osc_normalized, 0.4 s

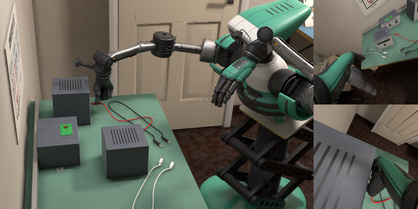R 691 -338 817, 28 28 -92, -52 -76 -39, 0, tips 18 35 106, 19 55 108, 7 45 63, -10 43 55, -22 42 51. L 468 181 1053, 0 0 -100, -100 0 0, 96, tips 15 12 123, 21 -106 124, 4 -106 125, -13 -107 122, -28 -104 102. Base. Camera 1361 1082 1710, -49 -72 -49, -84 54 5

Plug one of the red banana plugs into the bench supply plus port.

[0.011, -0.018, -0.002, 0.010, -0.007, 0.078, 1.00, 0.000, 0.000, 0.000, 0.000, 0.000, 0.000, 0.000, 0.000, 0.000, 0.000, 0.000, 0.000, 0.000, 0.000, 0.000, 0.000, 0.000, 0.000, 0.000, 0.000, 0.000, -1.00, 0.000, 0.000, 0.000, 0.000, 0.000, 0.000, 0.000, 0.000, 0.000, 0.000, 0.000, 0.000, 0.000, 0.000, 0.000, 0.000, 0.000, 0.000]
